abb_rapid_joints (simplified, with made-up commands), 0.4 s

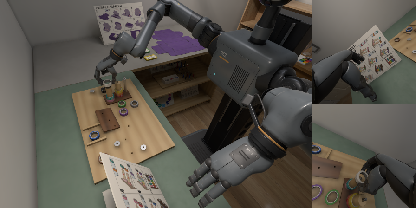R joints 99 86 -107 117 62 -56 84, 617 -296 148, 1 3 -100, 94 -35 -1, 37, tips 17 19 123, 26 73 125, 6 72 125, -14 42 56. L joints 19 73 10 131 70 -96 41, 499 322 269, 0 0 -100, -100 0 0, 96, tips 17 13 122, 29 -106 123, 6 -107 125, -18 -107 121. Torso joints 573. Base. Camera 707 388 660, -34 -62 -71, -90 44 5
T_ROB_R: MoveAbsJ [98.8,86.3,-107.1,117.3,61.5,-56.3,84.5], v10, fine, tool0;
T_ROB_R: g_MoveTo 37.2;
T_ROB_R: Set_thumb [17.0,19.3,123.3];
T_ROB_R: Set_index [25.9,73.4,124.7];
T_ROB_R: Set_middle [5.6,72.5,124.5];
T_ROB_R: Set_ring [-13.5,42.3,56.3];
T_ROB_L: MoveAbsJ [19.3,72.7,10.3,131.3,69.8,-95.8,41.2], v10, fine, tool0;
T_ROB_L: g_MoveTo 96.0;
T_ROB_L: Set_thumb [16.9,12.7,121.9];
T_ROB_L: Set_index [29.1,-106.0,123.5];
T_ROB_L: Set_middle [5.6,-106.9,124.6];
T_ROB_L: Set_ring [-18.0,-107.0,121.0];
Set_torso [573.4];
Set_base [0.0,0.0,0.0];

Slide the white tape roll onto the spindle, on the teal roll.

T_ROB_R: MoveAbsJ [94.8,83.9,-110.9,116.0,54.4,-51.2,90.4], v150, fine, tool0;
T_ROB_R: g_MoveTo 22.2;
T_ROB_R: Set_thumb [17.9,29.9,121.4];
T_ROB_R: Set_index [25.9,67.5,123.8];
T_ROB_R: Set_middle [5.6,67.6,123.3];
T_ROB_R: Set_ring [-13.4,42.3,56.3];
T_ROB_L: MoveAbsJ [19.6,72.8,10.1,131.3,69.9,-95.9,41.3], v10, fine, tool0;
